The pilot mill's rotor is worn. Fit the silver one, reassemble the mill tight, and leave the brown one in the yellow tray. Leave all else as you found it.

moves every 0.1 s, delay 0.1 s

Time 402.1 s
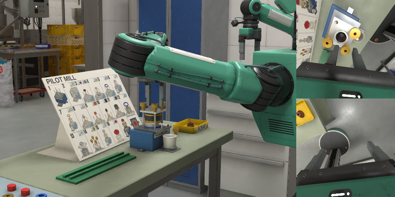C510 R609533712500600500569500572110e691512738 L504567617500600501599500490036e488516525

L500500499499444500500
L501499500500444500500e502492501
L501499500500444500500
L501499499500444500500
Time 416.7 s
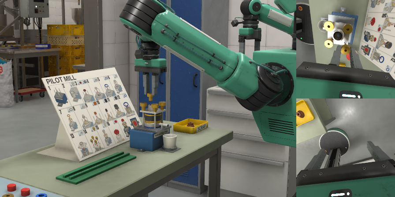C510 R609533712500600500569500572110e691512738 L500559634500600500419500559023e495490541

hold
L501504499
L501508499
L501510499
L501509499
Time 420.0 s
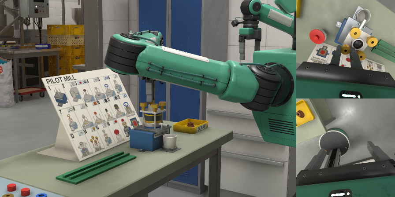C510 R609533712500600500569500572110e691512738 L500566634500600500461500408023e483517542

L500501499501557500500e498507501
L500501499501557500500
L500501499501554500500
L500501499501534500500
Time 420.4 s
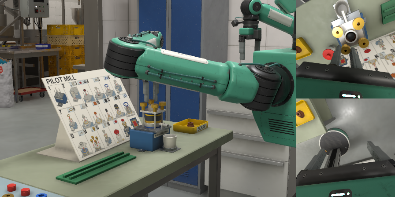C510 R609533712500600500569500572110e691512738 L501566634500600500405500469023e482520543

Le500500500
L500501499500502500500
hold
L500501499500496500512
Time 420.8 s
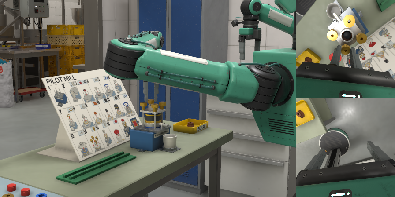C510 R609533712500600500569500572110e691512738 L501566634500600500401500488023e482520543

L500501499500476500500
L500501499500454500500e501495500
L501499499500444500500
L502498499500442500500e502492500
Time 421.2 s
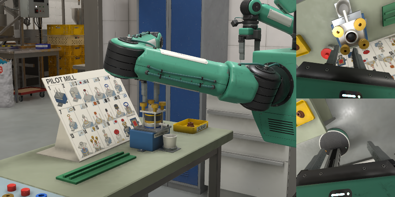C510 R608533712500600500569500572110e691512738 L500566634500600500417500445035e482520542

L501499499500442499500
L501498499500442500500e502493501
L501499499500442500500
L501499499500442500500e502492501
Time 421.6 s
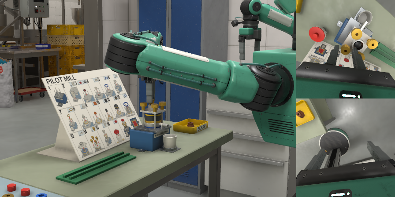C510 R609533712500600500569500572110e691512738 L501566634500600500489500401035e483517542

L500499499499442500500
L501499499499442500500e502491502
L501499500500442500500
L501499499500442500500e503491500
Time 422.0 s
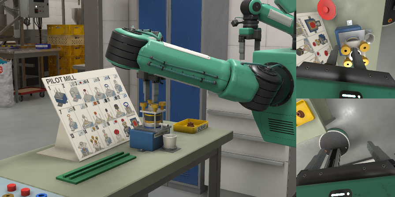C510 R609533712500600500569500572110e691512738 L500566634500600500570500428035e484513542

L501499499500441500500
L501499499500441500500e503492501
L500499499500442499500
L500499499500442499500e503491501
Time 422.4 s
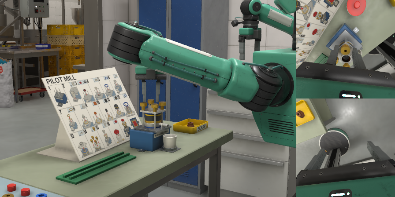C510 R609533712500600500569500572110e691513738 L501566634500600500600500509035e485509541

L501500499500442500500
L501499499500442500500e504489502
L501499499500442500500
L501499500499442500500e504489503
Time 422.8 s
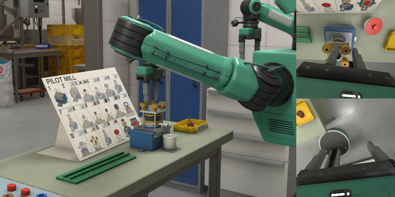C510 R609533712500600500569500572110e691512738 L500566634500600500557500582035e487505541

L501500499499442500500
L500499499500442500500e505489502
L501499499500442500500
L501499499500442500500e506487502
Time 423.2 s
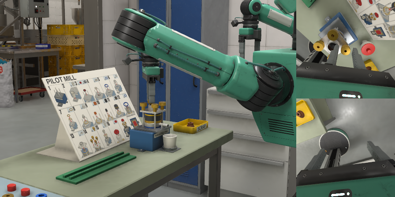C510 R609533712500600500569500572110e691512738 L500566634500600500473500596035e489501542

L501499499500442500500
L501499499500446500500
L501499499500466500500e504492503
L500499499500488500500
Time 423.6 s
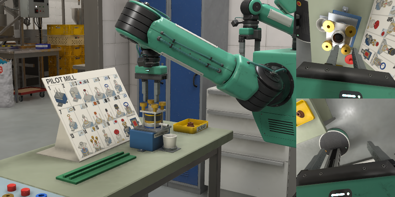C510 R609533712500600500569500572110e691512738 L501566634500600500412500547035e491496542

hold
hold
L501499499500525500465
L501499499501549500500e493513500
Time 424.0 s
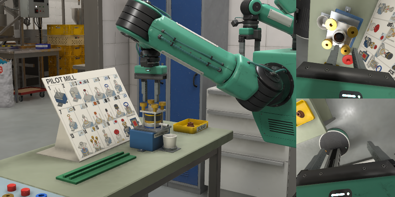C510 R609533712500600500569500572110e691512738 L500566634500600500412500547034e492494542

L501500499501557500500
L501500499501558500500e494512501
L501500499500558500500
L501500499501558501500e495511501
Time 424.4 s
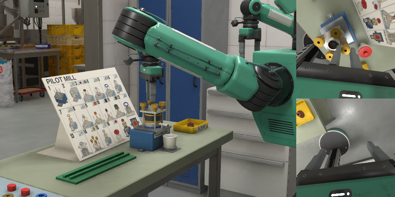C510 R609533712500600500569500572110e691512738 L501566634500600500478500598024e489500541

L501500499501558500500
L501500499501559500500e495511501
L501500499501559500500
L501500499501558500500
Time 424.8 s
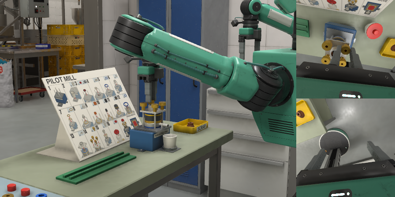C510 R609533712500600500569500572110e691512738 L501566634500600500562500579024e487504541

L501500499501558500500e496510501
L501500499501558500500
L501500499500558500500e497509502
L501500499500558500500
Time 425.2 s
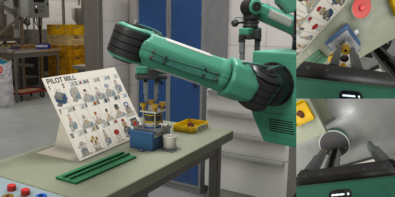C510 R609533712500600500569500572110e691512738 L501566634499600500600501503024e486509541

L501500499500558500500e497508502
L501500499500558500500
L501500499500559500500e497508502
L501500499500559500500
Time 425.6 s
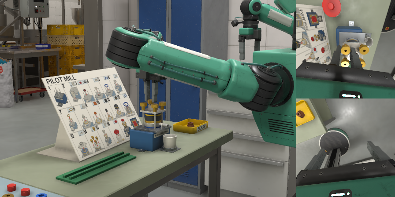C510 R609533712500600500569500572110e691512738 L500566634500600500566500425024e484513542

L501500499500558500500e497508502
L501500499501558500500
L501500499501558500500e498507502
L501500499500558500500
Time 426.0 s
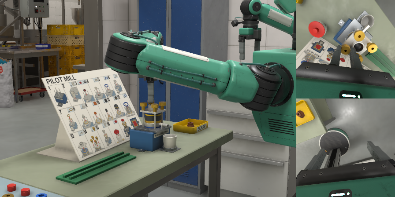C510 R609533712500600500569500572110e691512738 L500566634500600500484500401024e483516542

L501500499501558500500
L501500499501558500500e498508501
L501500499500558500500
L501500499500555500500e498506501
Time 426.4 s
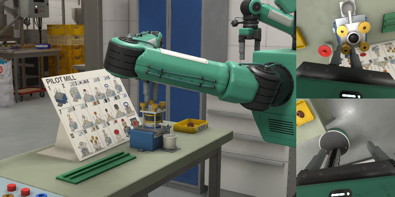C510 R609533712500600500569500572110e691512738 L501566634500600500414500449024e482519542

L501500499500534500500
L501500499500512500500
hold
hold
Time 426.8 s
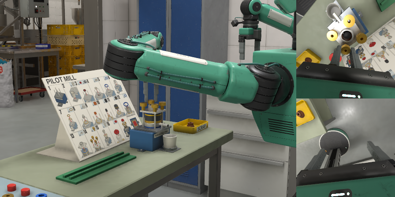C510 R609533712500600500569500572110e691512738 L501566634500600500401500488024e482521543

L501500499500475500512
L501500499500451499500e501495499
L500499499500442500500
L500498499500442500500e502492500
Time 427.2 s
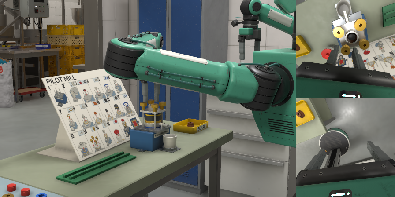C510 R609533712500600500569500572110e691512738 L501566634500600500417500445036e482520542

L501499499500442500500
L501499499500442500500e502493501
L501499499500442500500
L501499500500442500500e502492501
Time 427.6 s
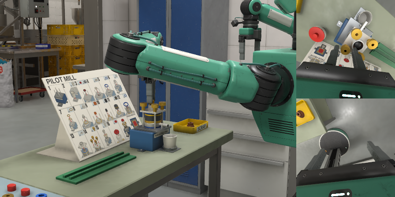C510 R609533712500600500569500572110e691512738 L501566634500600500489500401036e483517542

L501499500500442500500
L501499499499442500500e502492502
L501499499499442500500
L500499499500441500500e503491501
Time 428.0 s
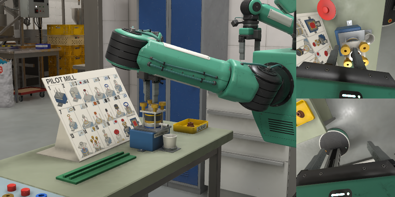C510 R609533712500600500569500572110e691512738 L501566634500600500570500428036e484514542

L500499499500441500500
L501499499500442500500e503491501
L501499499500442500500
L501499499500442500500e503491501
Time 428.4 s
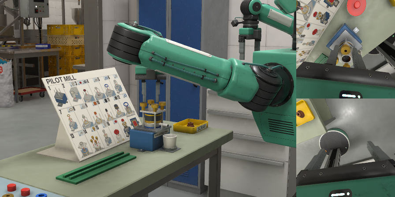C510 R609533712500600500569500572110e691512738 L501566634500600500600500509036e485510541

L501500499500442499500
L501499499500442499500e504490502
L500499499500442500500
L501499500500442500500e504489502
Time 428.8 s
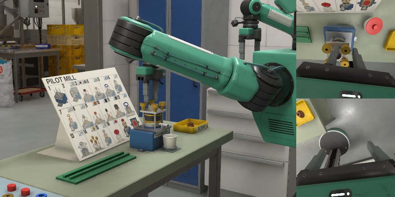C510 R609533712500600500569500572110e691512738 L500566634500600500557500582036e487506541

L501500499500442500500
L501499499499442500500e505488504
L501499499500442500500
L500499499500442500500e505488502
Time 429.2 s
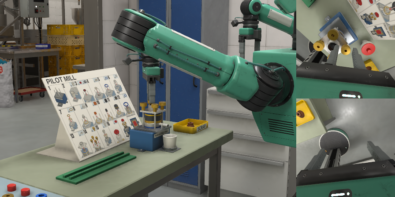C510 R609533712500600500569500572110e691512738 L501566634500600500473500596036e489501542

L501499499500442500500
L501499499500446500500e506487503
L501500499500466500500
L500499499500488500500
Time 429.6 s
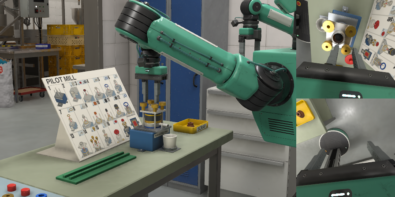C510 R609533712500600500569500572110e691512738 L501566634500600500412500547036e491495542

hold
L500499499500500500500
L501499499500504500464
L501499499500525500500
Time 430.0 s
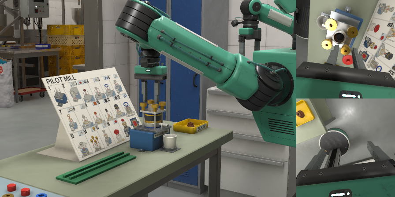C510 R609533712500600500569500572110e691512738 L500566634500600500410500543034e492495542

L501499499500547500500e494511501
L501499499501556500500
L501499499501558500500e494513500
L501499499501558500500
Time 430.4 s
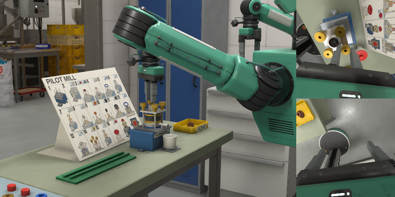C510 R608533712500600500569500572110e691512738 L500566634500600500468500595024e489500541

L501499499501558500500e495511501
L501499499501558500500
L501499499501558500500e495511501
L501499499501558500500
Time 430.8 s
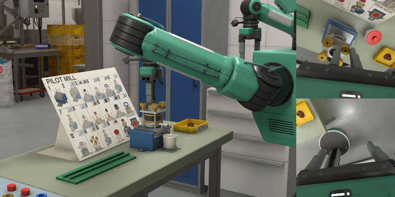C510 R609533712500600500569500572110e691512738 L500566634500600499543500591024e488504542

L501499499501559500500e496510500
L501499499501559500500
L501499499501558500500e497509502
L501499499501558499500
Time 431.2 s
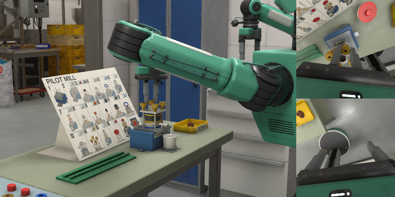C510 R609533712500600500569500572110e691512738 L501566634499600500597501524024e486508542

L501499499501558499500e497509501
L501499499500558500500
L501499499500558500500
L501499499500558500500e497508502
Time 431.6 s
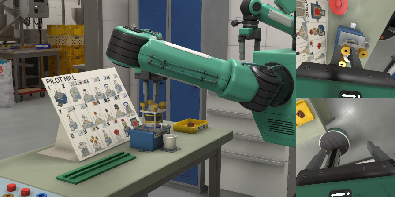C510 R609533712500600500569500572110e691512738 L501566634500600500581500441024e485512542

L501499499500558500500
L501499499501558500500e498507502
L501499499501559500500
L501499499501559500500e498507502
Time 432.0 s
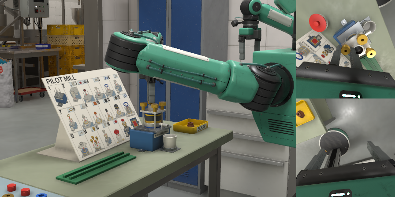C510 R609533712500600500569500572110e691513738 L501566634500600500506500400024e483516542

L501499499501558500500
L501499499501558500500e498507502
L501499499501558500500
L501499499501558500500e498507501
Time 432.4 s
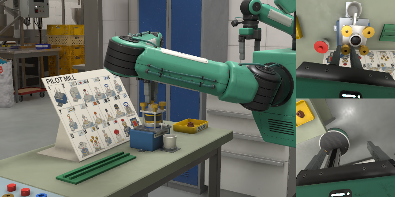C510 R609533712500600500569500572110e691512738 L501567634500600500427500432024e483519542

L501499499501554500500
L501499499501534500500
hold
L501499499500502499500
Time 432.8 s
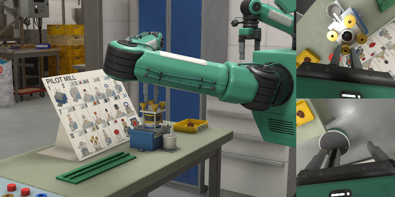C510 R609533712500600500569500572110e691512738 L501567634499600500401499488024e482521543

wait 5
L501498499
hold
hold
L501498498500476500512e501495500
L501498498500451500500
L501499499500442499500e502493500
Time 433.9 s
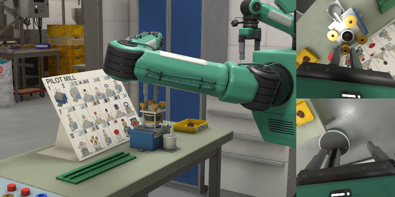C510 R608533712500600500569500572110e691512738 L501566634499600500403499475032e482521542

L501500500500442499500
L500499500500442500500e502492501
L501499499500442500500
L501499498500442500500e502493501
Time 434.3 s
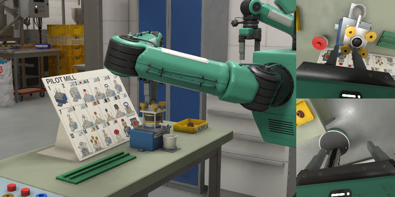C510 R609533712500600500569500572110e691513738 L500566634500600500458500409036e483518542

L501500499500442500500
L501499499500442500500e502492502
L501499499499442499500
L500499499500441499500e503492503
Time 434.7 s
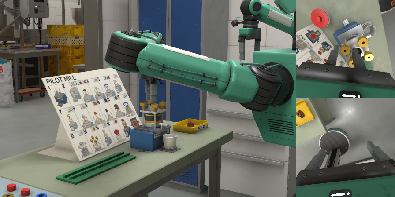C510 R609533712500600500569500572110e691512738 L501566633500600500543501410036e484515541

L501500499500441500500
L501499499499442500500e503491502
L501499499499442500500
L500499500500442500500e503491501
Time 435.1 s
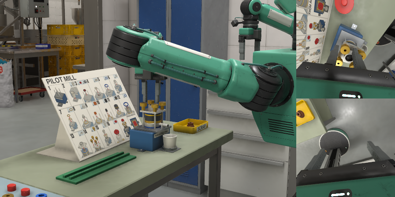C510 R609533712500600500569500572110e691513738 L501566633500600500597500476036e485511541

L501499499500442500500
L501499499500442500500e503490501
L501500499500442500500
L500499499500442500500e504490501
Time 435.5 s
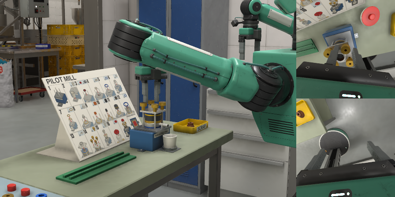C510 R609533712500600500569500572110e691512738 L501566633500600500581500559036e486507541

L501499499500442500500
L501498499500442500500e504490502
L501499499500442499500
L500499499500442500500e505488503
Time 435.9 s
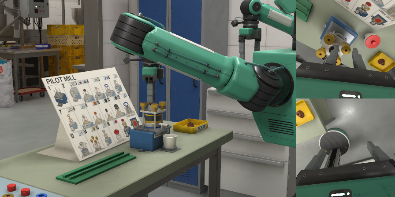C510 R609533712500600500569500572110e691512738 L501566633500600500506500600036e488503541

L500500499500442500500
L501499499500442500500e506487503
L501499499500446500500
L501499499500466500500
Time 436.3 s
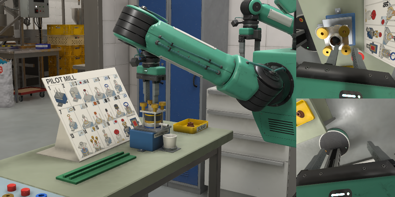C510 R609533712500600500569500572110e691512738 L501566633500600500427500568036e491497541

L501499499500488500500
L500499499500498500500
hold
L501500499500504500464
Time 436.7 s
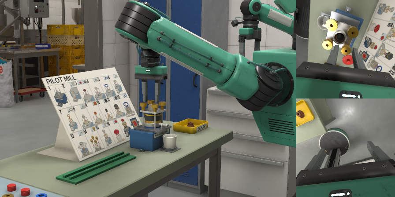C510 R609533712500600500569500572110e691512738 L501566633500600500410500543036e491496542

L501500499500525500500e498504502
L501499499500547500500
L502499499500557500500e494512501
L502499499500558500500
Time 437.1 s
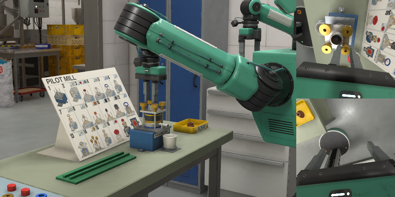C510 R608533712500600500569500572110e691513738 L500566634500600500430500572024e490498541

L502499499500558500500e494512501
L502499499501559500500
L502499498501559500500e495511500
L502499498500559499500
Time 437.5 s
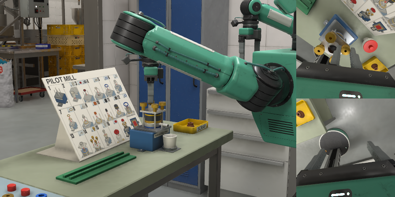C510 R608533712500600500569500572110e691513738 L500566634499600500511500599024e488503541

L502499498500559499500e495511501
L502499498500559500500
L502499498501559500500e496510501
L502499498500558500500
